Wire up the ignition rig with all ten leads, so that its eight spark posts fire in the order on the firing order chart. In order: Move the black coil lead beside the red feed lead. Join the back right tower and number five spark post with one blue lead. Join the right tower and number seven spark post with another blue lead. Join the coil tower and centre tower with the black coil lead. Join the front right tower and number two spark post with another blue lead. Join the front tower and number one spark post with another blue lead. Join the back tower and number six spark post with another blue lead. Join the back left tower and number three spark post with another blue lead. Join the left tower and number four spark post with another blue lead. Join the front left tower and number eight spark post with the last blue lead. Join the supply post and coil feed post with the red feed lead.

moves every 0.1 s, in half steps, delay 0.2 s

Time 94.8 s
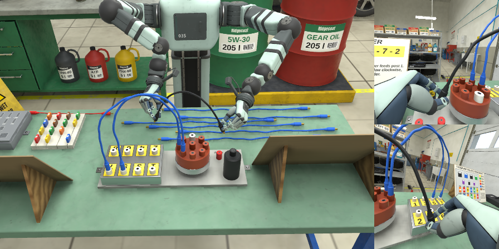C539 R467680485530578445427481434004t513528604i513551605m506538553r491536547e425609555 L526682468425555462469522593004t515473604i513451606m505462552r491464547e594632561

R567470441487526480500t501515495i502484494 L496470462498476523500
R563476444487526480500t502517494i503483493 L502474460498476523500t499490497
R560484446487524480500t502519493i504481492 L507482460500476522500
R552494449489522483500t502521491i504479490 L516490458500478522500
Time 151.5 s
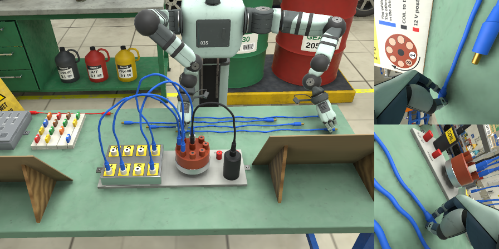C539 R489711502479598500500500400003t513528604i514549605m506537556r491534551e459612533 L635713503550587501499499600003t513472604i513449605m505463554r492465548e646640580

R498456504494500480500m500501498r500501498 L491454501499502520500i501509497r500499499
R494458502494502473500 L487452499498500526500
R486470497493502468500 L479464494498500530500r500499499
R478482493492502467500 L468478488500500533500
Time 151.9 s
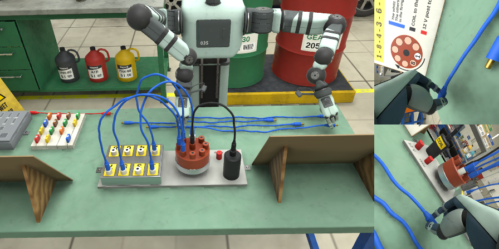C539 R489703502493600497499497400003t513528604i514549605m506538553r491535548e449607537 L633705503538593500500500600003t512472604i513449605m505462553r492464547e647639584

R472492490491504465500r500501499 L456488484500500536500
R467496486490504463500e381554552 L443490480500502536500
R461496485490506463500e383564566 L435492478499502534500
R455496482488508464500e396566574 L427494477499500534500
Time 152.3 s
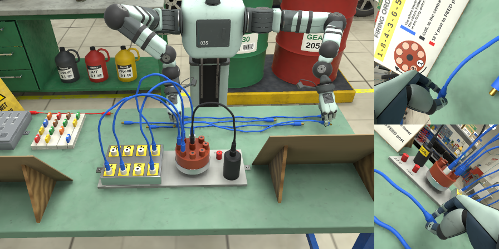C539 R485701500515598491496491400003t513528604i514549605m506538553r491536548e432611544 L625703500516599501500499600003t512472604i513449605m506462553r492464547e647638584

R452496479490508466500e416564573 L420494474499500534500
R450496475490508466500 L415494470499502532500
R449498474488510467500 L409496467499502532500
R449494474488510472500 L406494467501500531500e481506450
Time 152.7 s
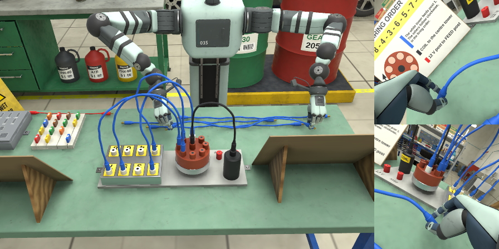C539 R476700495538591482488485402003t513528604i514549605m506538553r491536547e410624559 L608701494490600500501500600003t512472604i513449605m506462553r492463547e646637579

R446488473490510473500 L407486465500500529500e478506449
R443480473491510475500 L409478464498502523500e475504447
R441474472492510481500 L411470463498502518500
R441468472490512485500 L412468462500502514500
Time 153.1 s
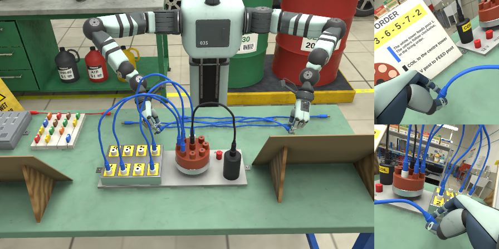C539 R463697488556577470476481405003t512528604i514549605m506538553r491536547e400634574 L585699485468595500502500600003t512472604i513449605m506462553r492463547e640638566

R441466472491512487500 L414464461500502514500t503491498
R445464472492514484500t505520492 L414464461500502514500
R453462473491516482500 L417460462499502517500
R467462476489518481500 L420460462500502522500e457500454
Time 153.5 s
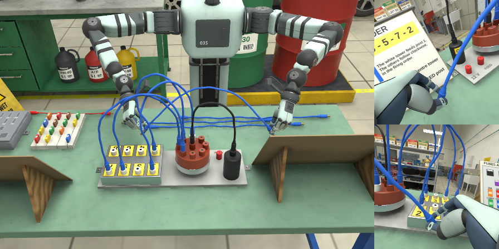C539 R450690481561568460465478409003t513528604i514549605m506538553r491536547e398636580 L565692477457590501503500600004t513472604i513449605m506462553r492463547e631636553

R483460478489522476500 L421458461499502524500e457506457
R501468483491526475500 L422462463501502523500t501490496i502511496e451508456
R518476488491526475500 L419466465501500523500t501491497i502510497
R532484491493526476500 L415472465500498522500t500491497
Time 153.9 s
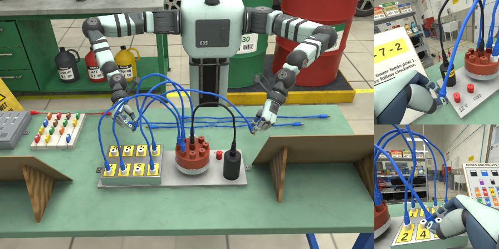C539 R446682476563554445447479418003t515528604i514549605m506538553r491536547e398636580 L547683468443582503505500600004t514472604i513449605m506462553r492463547e622636544

R541490492495526474500 L415476465502496521500
R539494493493526476500 L413476467502496521500
R528498491494526477500 L413476467501496519500
R508502487496522479500t501521492 L416478467501496519500
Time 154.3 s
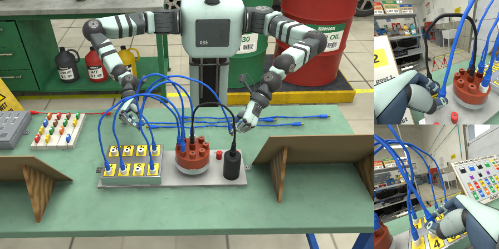C539 R452680473561541432431485429003t515528604i514549605m506538553r491536547e400636574 L530678461432573503503499600004t513472604i514449605m505462553r492463547e613637537

R484510479496518483500 L422480465501496519500
R465518476496516486500 L430488463501498519500t501489497i501512496e425522478
R451524473497514488500 L441498458501498519500t501491498i501510497
R449524474497512488500 L455506458501496516500t501490497i501511496
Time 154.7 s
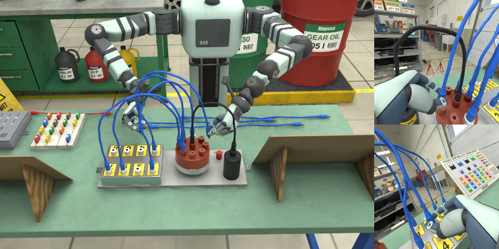C539 R450681468554529421418495442003t515528604i514549605m506538553r491536547e404638565 L509673452421562502501498600004t513472604i513449605m506462553r492463547e594639529

R456522477496510491500 L466508463502496513500t501490497i502509497
R468518485498508494500 L475510473501498512500
R483512492 L487508484
R493506497499502498500 L497504495i501509497
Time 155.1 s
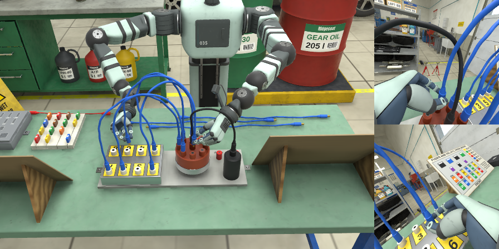C539 R440687462550524417414500449003t514528604i514549605m506538553r491536547e405640563 L500675443415553501499497600004t513472604i514449605m506462553r492463547e580643527

hold
hold
hold
hold
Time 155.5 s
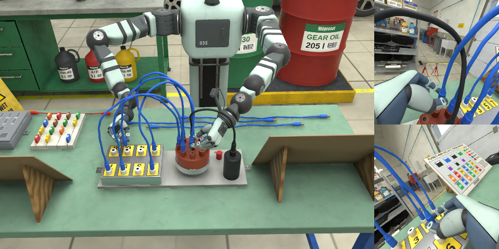C539 R439688462549523416414501449003t514528604i514549605m506538553r491536547e405641563 L500676442415552501499497600004t513472604i513449605m506462553r492463547e578643527

hold
R504496502 L506498506
R505496504
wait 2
R501498502 L502498503
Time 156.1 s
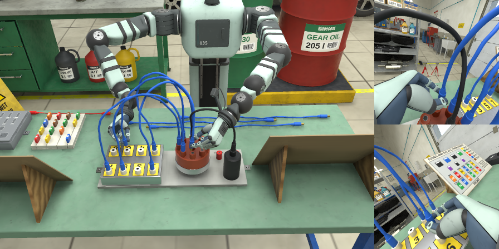C539 R439687462549523416414501449003t514528604i514549605m506538553r491536547e405641563 L500676442415553501499497600004t513472604i513449605m506462553r492463547e579643527

Rt501521491
hold
hold
hold
hold
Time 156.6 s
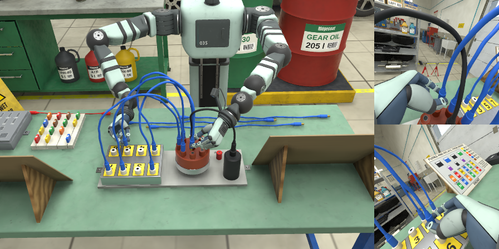C539 R439687462549523416414501449003t514528604i514549605m506538553r491536547e405641563 L500676442415553501499497600004t513472604i513449605m506462553r492463547e579643527

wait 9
R502502503 L506504501
R502508503 L507510500
R501512502 L506514501
R501514502501500502500 L504514502
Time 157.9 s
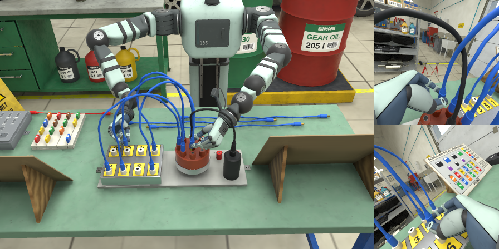C539 R439688462549523416414501449003t514528604i514549605m506538553r491536547e405641562 L500676442415553501499497600004t513472604i513449605m506462553r492463547e579644527

R502514503501500504500 L501512504499500491500
R505510504497500507500 L498510504497500485500
R503508505499500506500 L498506504
R502506503 Lt501489496i501510496
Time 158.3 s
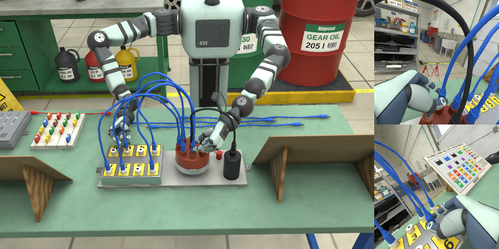C539 R439691462549524416414499449003t514528604i514549605m506538553r491536547e407642560 L501680442417556500499498600004t513472604i513449605m506462553r492463547e577644527

Lt501487495i502512495
Lt501485495i502514495
Lt502483494i503516494
Lt502482493i503517493
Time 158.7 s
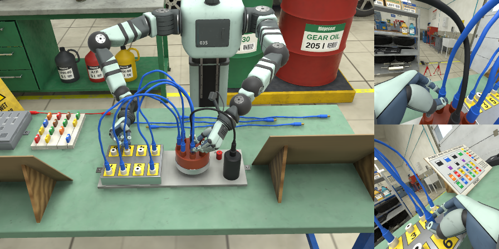C539 R439691462548524416414497450003t514528604i514549605m506538553r491536547e407643560 L501680442418558500499499600003t513472604i513450605m506462553r492463547e577644527

Lt502480492i504519492
R502506503 L501506504t502479491i503520491
R502514503 L502514506
R503520505504500502500 L503520508501500497500
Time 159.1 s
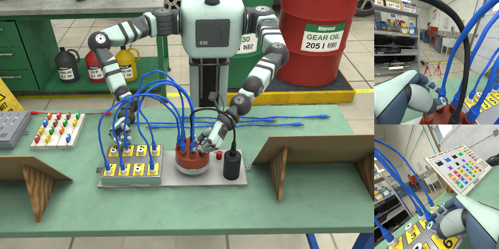C539 R439691462548524416414497450003t514528604i514549605m506538553r491536547e407643560 L500680442418558500499499600003t514471604i513450605m506462553r492463547e577644527

R504522507 L503524508503500498500
R504526507 L503528508503500498500
R504530507506498501500t499520492 L500534507
R506532508507498503500 L502536506505500497500t500481493
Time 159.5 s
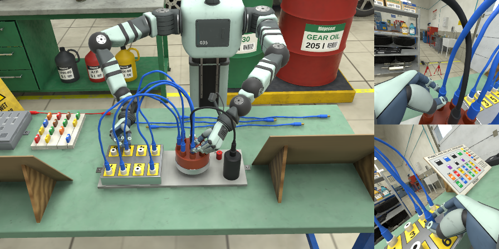C539 R439692462548524416413497450003t515529604i514550605m506538553r491536547e408643559 L501682443419558500499499600002t514470604i515449605m505462553r492463547e577644527

Rt499519492i503477490
R503528508
L500526507
hold
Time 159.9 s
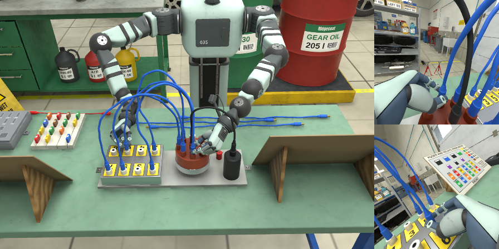C539 R439693462548524416414496450002t517529604i514551606m506538553r491536547e408644559 L501683443419558499498499600002t516469604i516448605m506462553r492463547e577645527

hold
R504524507t498521491i504474487 L502520506t500479490i502525488
R504522507t498523490i504472486 L502516506t500477489i502527487
R504524507t499523489 L502510506
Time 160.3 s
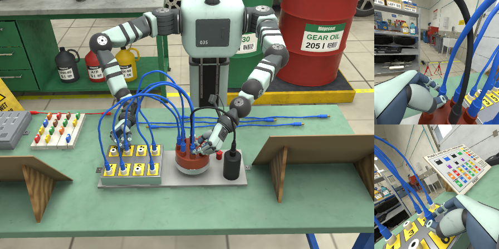C539 R439694462548524416414496450002t517530603i514551606m506538553r491536547e408644559 L501683443419558499498499600001t516469604i516448605m505462553r492463547e577645527

R504526509 L503506505
R504526509 L502502503
L502498503t502477489
L503498505
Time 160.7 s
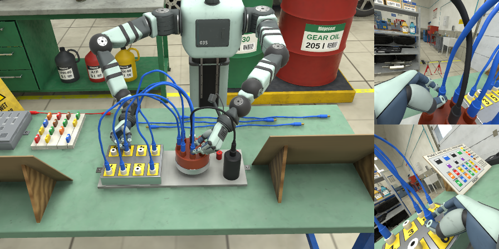C539 R439695462548524416414496450002t518530603i515551606m506538553r491536547e408644558 L501683443419559500498498600001t514469604i515448605m506462553r492463547e577644527

R504524509508498502500
hold
hold
R504520509t498518493i502478490 Lt503482492i503522491
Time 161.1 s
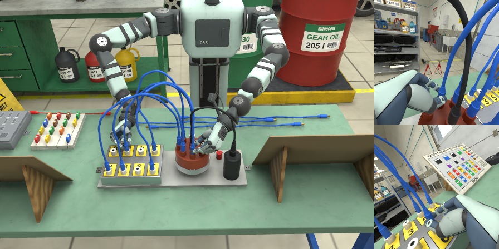C539 R439695462548525416414497450002t518530603i515551606m506538553r491536547e408644559 L501682443419559500498497600001t513469604i514448605m506462553r492463547e577644527

R503516508t499506498i500492498 Lt501494498i501508498
R503508505t500499500i499500500 L503498505t500501500i501500500
R503498505504500502500i499501500e495504503 Li501499500
R504492502t499499500 L502498503t500501500
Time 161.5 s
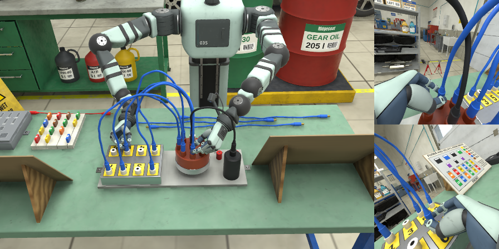C539 R439695462548526416414497449003t520529604i515551606m506538553r491536547e408644559 L501682443419559500498497600002t513469604i513447606m506462553r492463547e577644527

R503490501t499499500i500500499 Li500500499
Rt499497500i500502499 L505496504t500503500i500498500
R501494504t498493500i500506499m500499503r500499502 L508494504t500508500i500495500m500501503r500501502
R498494508t496493501i499506500m500500505r500499504 L516488506499502498500i500495500m500500505r500502505
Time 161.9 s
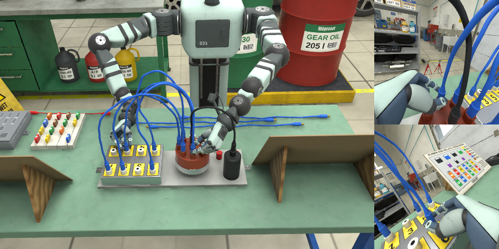C539 R439694462548527417414497449006t519527604i514553606m506538553r491536547e407643560 L501682443420559501498497600005t513471604i514445605m506462553r492463547e578644527

R496490515t496496501i499503500m500500505r500499504 L524484508499504496500i499498500m500500505r500502506
R491486523502498503500t496498501i498500500m500500505r500499505 L529478514498506489500m500500505r500502506
R486484529506496508500i499499500m499500504r500499504 L526474521497510481500i499501500m500500504r500501504
R485488532508494516500m499499504r500499504 L520472527496514472500m500500502r500500503
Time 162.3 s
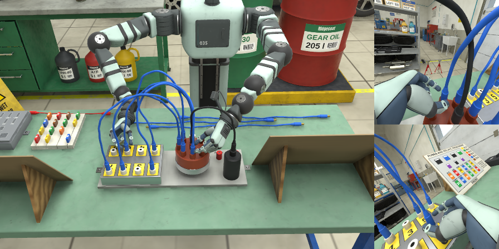C539 R439693464548528417414497449015t515521604i514559605m506537558r491535551e405642563 L504680444421561502500497600014t513479604i513441606m505463558r492466552e582640527

R485492532513492523500 L515472533495516467500i500501500m500500502e497456502
R487496530515490526500 L515474533495518467500t500500501
R488496529516490528500m500500501 L514476532495518467500
R488496529516488528500 L512474533494518466500m500500501
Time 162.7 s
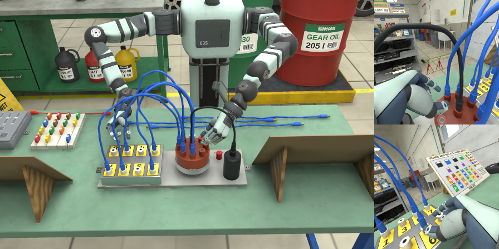C539 R435691470548538421416491446015t513520605i513558605m505536562r491534555e401640570 L508675448434575506509499600014t513479604i513441606m506463560r492466555e583633528

R487498530517488529500 L512474536496518464500
R487498530515490531500 L512476536496518464500
R487498528514490529500 L512476536494518466500
R487498528516490528500 L513476534494518466500
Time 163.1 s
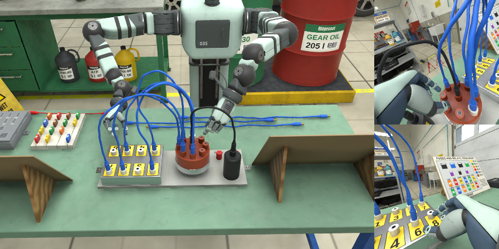C539 R432692477543559432425481437014t513520605i513558606m505536562r491534555e397638581 L512669456459590511524499597014t513479605i513442606m506463562r492466555e580619530

R490496528517490529500 L512476533496518464500
R490496528517490529500 L512476533496518464500
R487498528517490529500 L512478536494518466500
R487498528517490529500 L512478536494518466500e472470512
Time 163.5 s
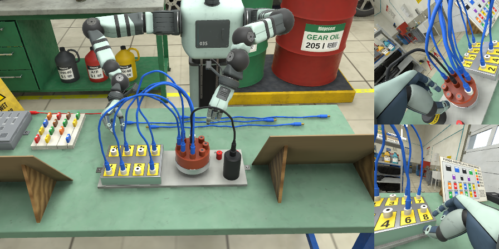C539 R429692483533575443435474429014t513520605i513558606m505536562r491534555e396638588 L515665462485598511536495593014t513479605i513442606m506463562r492466555e575610533

R490498528516488528500 L514478536497516466500
R490498528516488528500 L515486538497516466500
R490500528517490529500 L519498543494514466500
R490498528515490531500 L526518550493508464500
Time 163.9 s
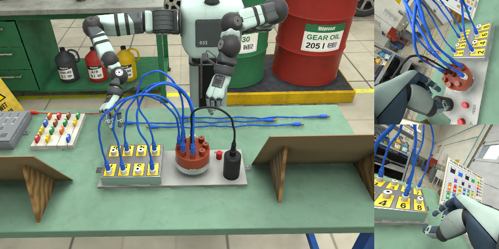C539 R425693490520587456447472420014t513520605i513558606m505536562r491534555e395638591 L518660469512599507546488588014t513479605i513442606m506463562r492466555e570602537

R490500528515490531500 L536538558492504462500e493480514
R490500528516490528500 L539552563492500462500e487478516
R490498528517490529500 L543562568491498461500e473478518
R488500529517490529500 L544566569489498462500e456480520
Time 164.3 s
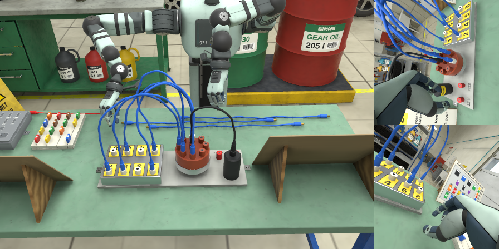C539 R423693495505594466458471414014t513520605i513558606m505536562r491534555e395638591 L524664478535594501548481586014t513479605i513442606m506463562r492466555e570598539

R488502529517490529500 L543566568490498463500e444486520
R489500527516490528500 L546564566491496465500e432494521
R492500527516490528500 L549564563491494468500e436508512
R491502530517490529500 L560562558489490481500
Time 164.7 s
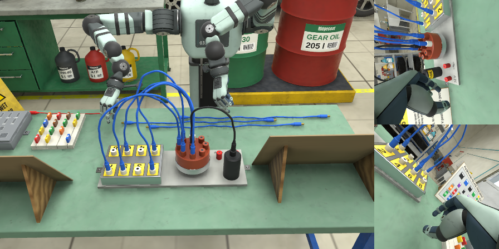C539 R419694502484597480472476407014t513520605i513558606m505536562r491534555e395636590 L535679494563578494539475589014t513479605i513442606m506463562r492466555e558594545

R490502528517490529500 L570558552489484495500
R493502529517490529500 L580556545488478511500
R493502529517490529500 L587554541486476519500e522510486
R491502530517490529500 L589554540487474523500e524512486
